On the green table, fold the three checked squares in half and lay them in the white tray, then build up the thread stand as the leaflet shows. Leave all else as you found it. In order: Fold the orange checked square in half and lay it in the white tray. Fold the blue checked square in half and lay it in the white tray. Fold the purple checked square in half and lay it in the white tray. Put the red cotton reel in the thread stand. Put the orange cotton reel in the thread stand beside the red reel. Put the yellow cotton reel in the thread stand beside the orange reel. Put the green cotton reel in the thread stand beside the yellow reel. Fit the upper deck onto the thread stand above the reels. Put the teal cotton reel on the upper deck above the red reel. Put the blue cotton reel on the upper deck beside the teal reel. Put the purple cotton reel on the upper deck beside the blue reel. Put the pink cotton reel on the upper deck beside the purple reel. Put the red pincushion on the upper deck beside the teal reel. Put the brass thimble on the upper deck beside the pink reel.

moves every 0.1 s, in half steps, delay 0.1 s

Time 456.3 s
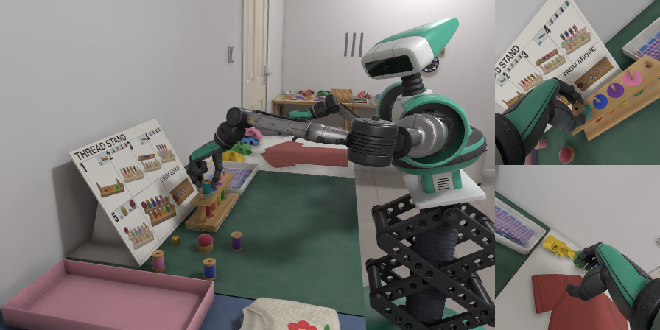C518 R546594648462591513414460530047t514516624i521578625m504578625r487578622l472580610e655602662 L473597504499600500594501467022t514474625i523437626m505435625r490457556l478458551e566552447

Lt500507500i500490500m500491500r500502504l500501503
Li500487499m501491500r500501504
L500498500t501504500i500492500m501495500r500502507l501502506
hold
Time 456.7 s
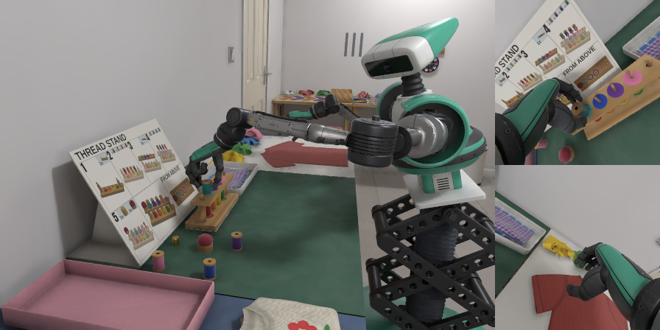C518 R546594648462591513414460530047t514516624i521578625m504578625r487578622l472580610e655602662 L473597504499600500594501467036t514479625i523428625m505428625r490458559l478459553e566552447

Lr500500503l500500503
Lr500500502l500500502
Lr500500502l500500502
hold
Lr500500502
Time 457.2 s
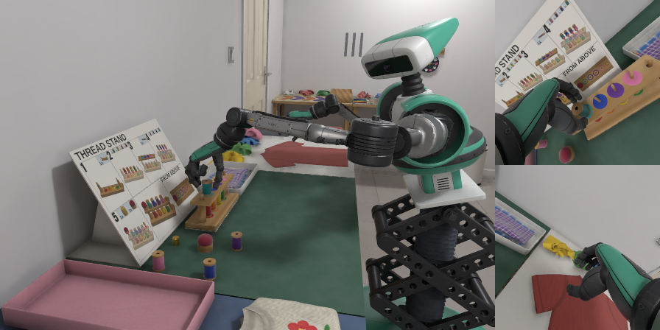C518 R546594648462591513414460530047t514516624i521578625m504578625r487578622l472580610e655602662 L473597504499600500594501467039t515480625i523426626m506427625r490459565l478461559e566552447

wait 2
L500490500t500494500i500506500m500505500
L500478500t500498500i500502500m500501500
L500466500t500492499i500504499m500503499r500500499l501500499
L503464497t500503500i500497500m500497500r500501500l501500500
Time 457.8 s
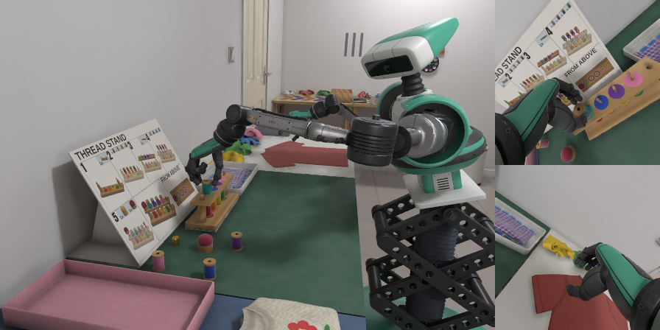C518 R546594648462591513414460530047t514516624i521578625m504578625r487578622l472580610e655602662 L473594504499600500594501467033t515477625i523429626m506429625r490459566l478461559e566552447

L510464484499498498500t500506500i500495500m500496500
L518470468499494498500t500505500i500497500m500497500
L522480451499492498500t500505500i500497500m500497500
L523492440499490498500
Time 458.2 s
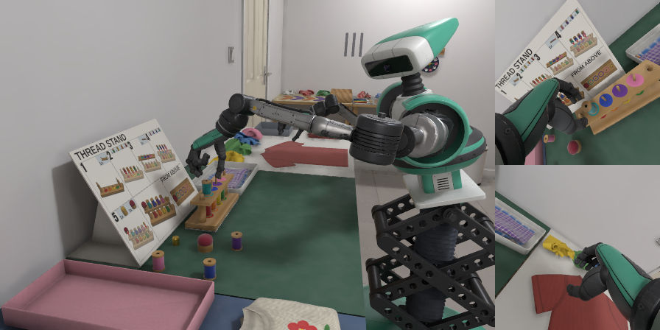C518 R546594648462591513414460530047t514516624i521578625m504578625r487578622l472580610e655602662 L475588500499600500595501470039t515480624i523426625m506426625r490460566l479461559e568550446

L519502435499492498500t500502500
L515506433500492500500
L511512431500492500500
L507514430500492500500
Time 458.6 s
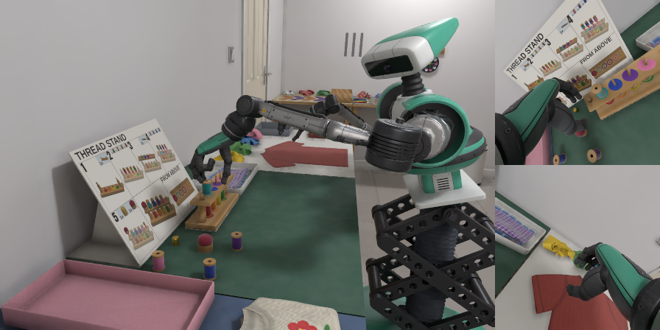C518 R546594648462591513414460530047t514516624i521578625m504578625r487578622l472580610e655602662 L478588487499600499597501475043t515482624i523424625m506424625r490460566l479461559e574552439

L503516428500492500500
L500518428500492500500
L499520429500492500500
L499522429500492500500
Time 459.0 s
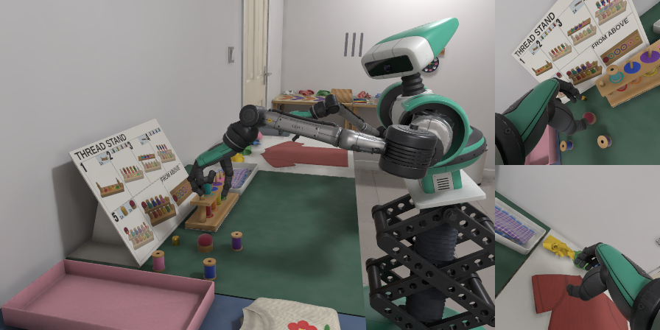C518 R546594648462591513414460530047t514516624i521578625m504578625r487578622l472580610e655602662 L479592473499600499598501481043t515482624i523424625m506424625r490460566l479461559e580554435

L499520429500492500500
L500522430500492500500
L501524432500492500500
L501524435500492500500t500501500i500499500m500499500
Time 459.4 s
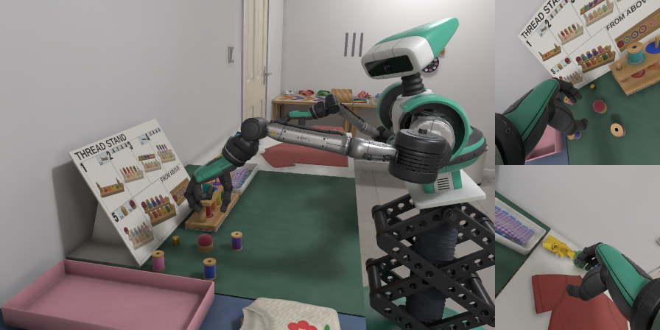C518 R546594648462591513414460530047t514516624i521578625m504578625r487578622l472580610e655602662 L479596459500600500599500486043t515482624i523424625m506424625r490460566l479461559e584555432

L501528435500494500500
L501530438500496500500
L500532440500496500500
L500532446500496500500
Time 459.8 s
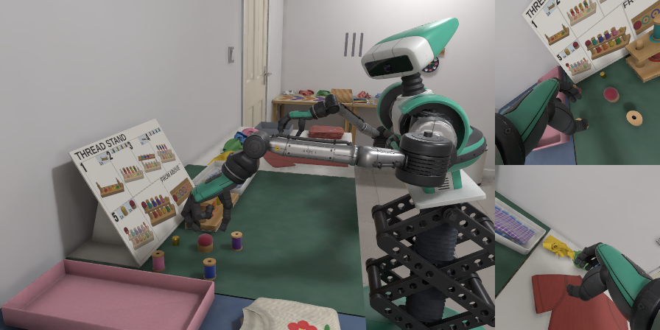C518 R546594648462591513414460530047t514516624i521578625m504578625r487578622l472580610e655602662 L479602446500600500599500490045t515483624i523423625m506423625r490460566l479461559e587557431

L500530456500496500500
L499526464498496501500m500499500
L500518472
L501514479
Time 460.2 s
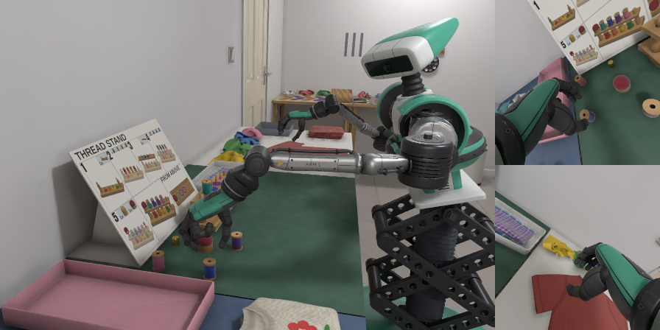C518 R546594648462591513414460530047t514516624i521578625m504578625r487578622l472580610e655602662 L479608437500600500600500493045t515483624i523423625m506423625r490460566l479461559e588558430

L501506489500498500500
L500502497
hold
hold
L501510502m500501500
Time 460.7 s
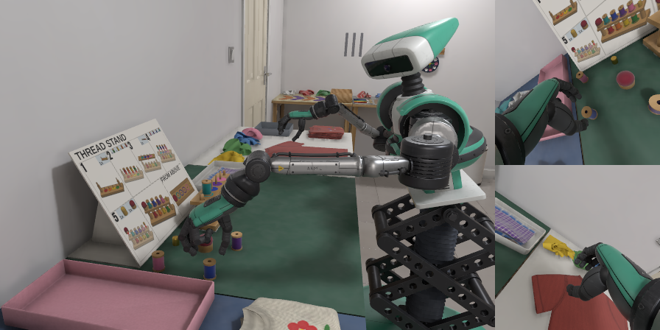C518 R546594648462591513414460530047t514516624i521578625m504578625r487578622l472580610e655602662 L479609435500600499600500494045t515483624i523423625m506423625r490460566l479461559e588558430

L501522502t500499500
L501530502
L501530502i500501500m500502500
L501530502t500496500i500502500r500500499
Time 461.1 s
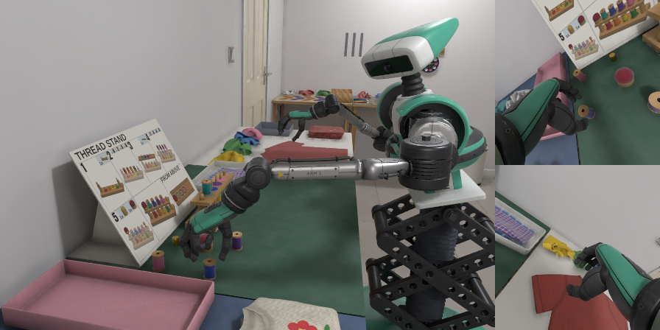C518 R546594648462591513414460530047t514516624i521578625m504578625r487578622l472580610e655602662 L479613435500600499600500494044t515482624i523423625m506423625r490460566l479461559e588559430

L500528500t500499500r500499500
L500518500
hold
hold
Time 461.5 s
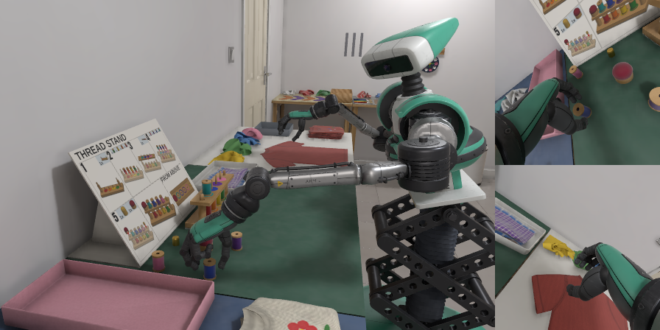C518 R546594648462591513414460530047t514516624i521578625m504578625r487578622l472580610e655602662 L479618435500600499600500493041t515481624i523425625m506425625r490459566l479461559e587559431

hold
Lt500496500i500505500m500504500
hold
Lt500496500i500505500m500504500
Lt500496500i500505500m500504500
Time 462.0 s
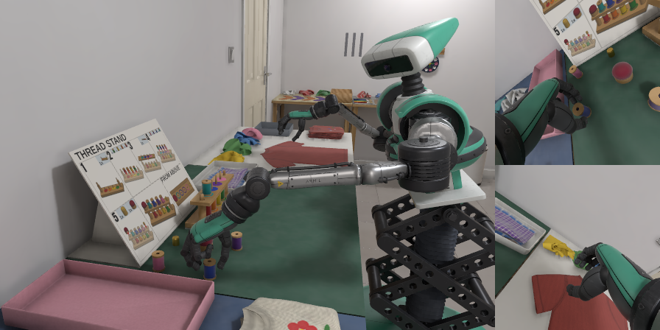C518 R546594648462591513414460530047t514516624i521578625m504578625r487578622l472580610e655602662 L479618435500600499600500494034t515478624i523430625m506429625r490459566l479461559e587559431

Lt500496500i500505500m500504500
Lt500496500i500505500m500504500
Lt500496500i500505500m500504500
Lt500496500i500505500m500504500
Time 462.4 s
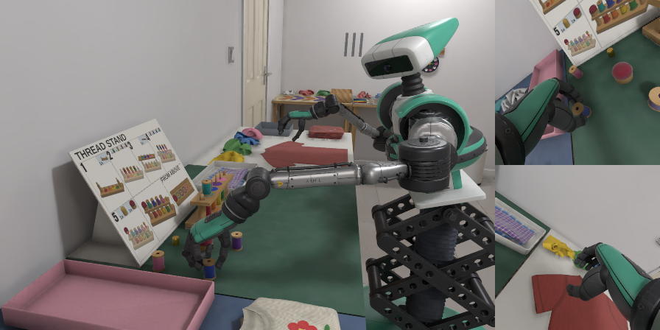C518 R546594648462591513414460530047t514516624i521578625m504578625r487578622l472580610e655602662 L479618435500600499600500494025t515474624i523436626m506433625r490459566l479461559e587559431

Lt500495500i500506500m500504500
Lt500501500i500501500m500504501
Lt500494499i500503499m500501500
Lt501484495i499507497m500505497r500500497l500500498
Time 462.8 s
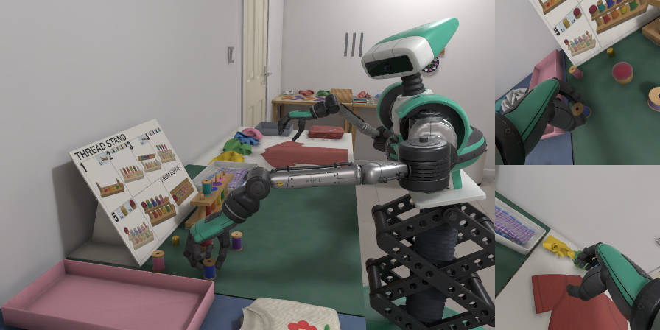C518 R546594648462591513414460530047t514516624i521578625m504578625r487578622l472580610e655602662 L479618435500600499600500494022t515474625i524438626m506437626r490459566l479461559e587559431

Lt503474491i498512496m500509495
Lt503474490i498513495m499511494r500500497l500500497
Lt503475491i498514495m499512495r500500497
Lr500500497l501500498
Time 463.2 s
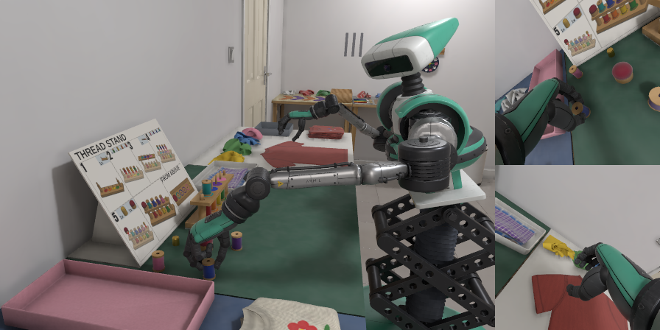C518 R546594648462591513414460530047t514516624i521578625m504578625r487578622l472580610e655602662 L479618435500600499600500494017t515470624i524439625m506436625r490459563l479460557e587559431

Lr500500497l501499498
Lr500500497l500499498
hold
Lr500499497l500500498
hold
Ll500499498
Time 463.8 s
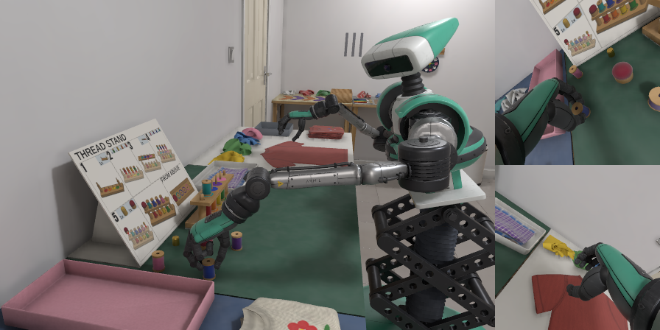C518 R546594648462591513414460530047t514516624i521578625m504578625r487578622l472580610e655602662 L479618435500600499600500494017t515470624i525440625m506436625r490459559l479459553e587559431

L500492500r499499498
L500484500
L500472500
L500466500
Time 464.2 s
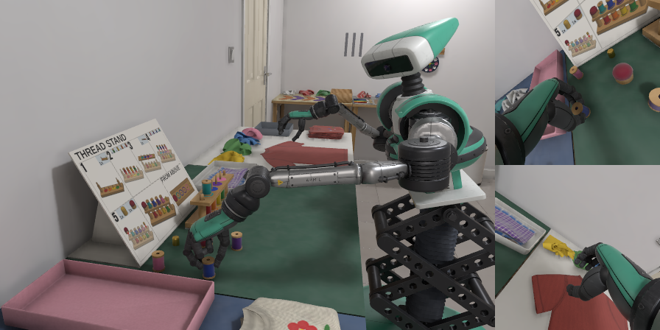C518 R546594648462591513414460530047t514516624i521578625m504578625r487578622l472580610e655602662 L479617435500600499600500494017t515470624i525440625m506436625r490458556l478459551e587559431

L500458503500502500500
L501452507
L502444519
L502440532
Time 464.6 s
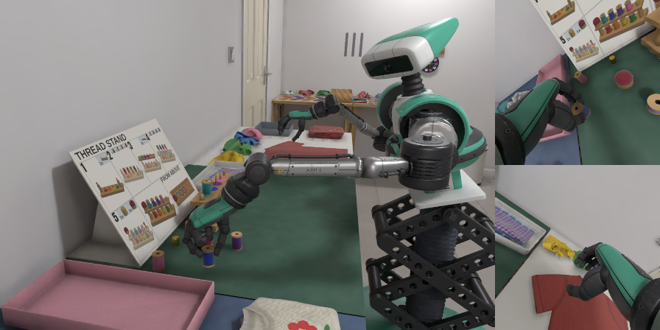C518 R546594648462591513414460530047t514516624i521578625m504578625r487578622l472580610e655602662 L479609436500600499600500493017t515470624i525440625m506436625r490458556l478458551e588558430

L506448542500504500500
L507458546500508500500
L509466552500510500500
L508470558500512500500
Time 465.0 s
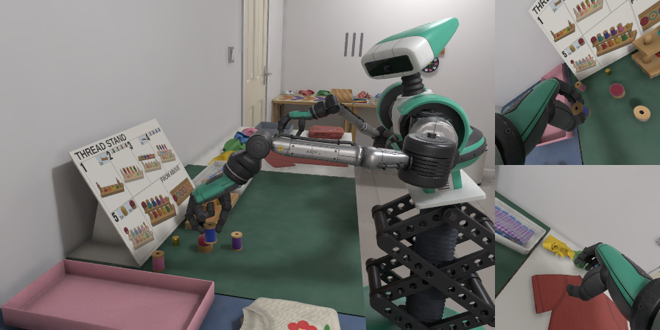C518 R546594648462591513414460530047t514516624i521578625m504578625r487578622l472580610e655602662 L480599443499600499600501490017t515470624i525440625m506436625r490458556l478458551e588557430

L511476564500514503500
L512478568500516503500
L514480571501516502500
L514480574501516502500
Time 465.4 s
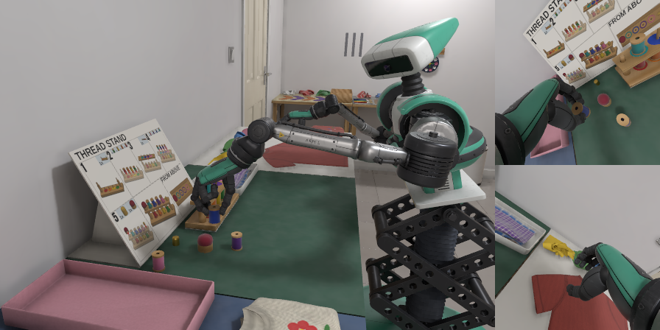C518 R546594648462591513414460530047t514516624i521578625m504578625r487578622l472580610e655602662 L482594456498600499598502481017t515470624i525440625m506436625r490458556l478458551e588556430

L514484574501514502500
L511486574500514500500
L508488571500512500500t504475491r500499500e485492507
L506488570500510500500
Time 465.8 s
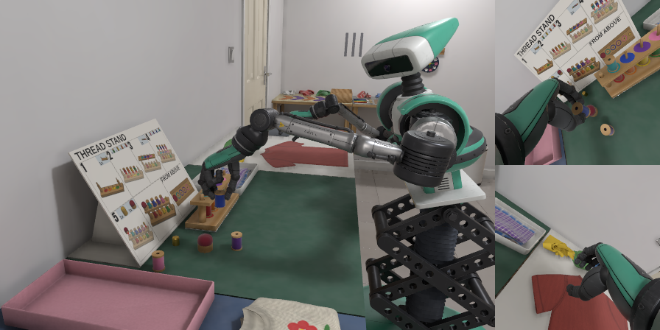C518 R546594648462591513414460530047t514516624i521578625m504578625r487578622l472580610e655602662 L484590471497600500596503471017t515470624i525440625m506436625r490458556l478458551e586556431

L504486571
L505488573
L505490576
L502490576501500502500
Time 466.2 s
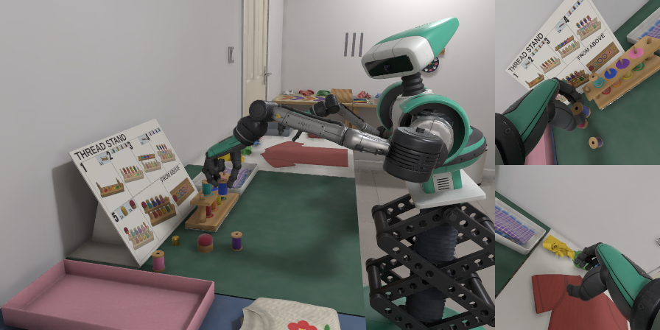C518 R546594648462591513414460530047t514516624i521578625m504578625r487578622l472580610e655602662 L485588485497600500594503467017t515470624i525440625m506437625r490457556l478458551e582555434

L500492572
L496492571e465490526
L489494566e461490532
L481496559e461490534
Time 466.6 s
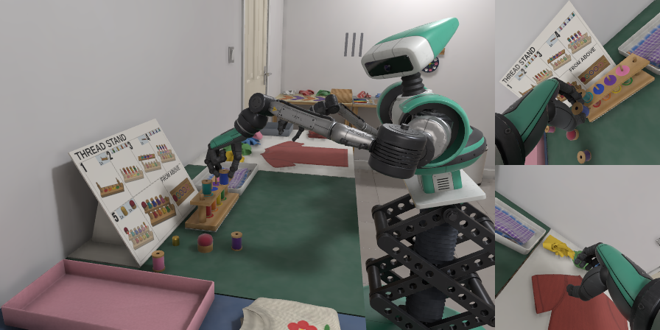C518 R546594648462591513414460530047t514516624i521578625m504578625r487578622l472580610e655602662 L485587500496600500594504467017t515470624i525440625m506437625r490457556l478458551e575554438

L475498549
L473506540i496514495m500512495
L472510533
L475512526
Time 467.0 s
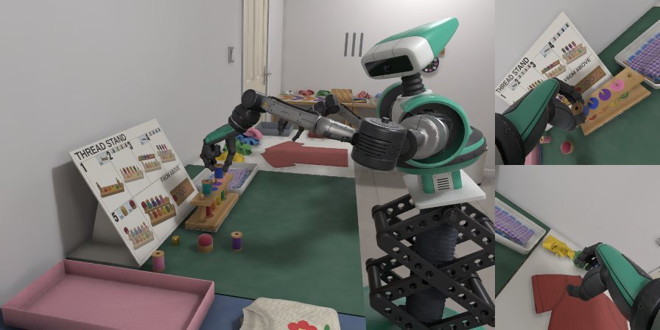C518 R546594648462591513414460530047t514516624i521578625m504578625r487578622l472580610e655602662 L481587510496600500594503467017t515470624i524440625m506437625r490457556l478458551e568552445

L480510519
L486506514
L491502508
L497500503
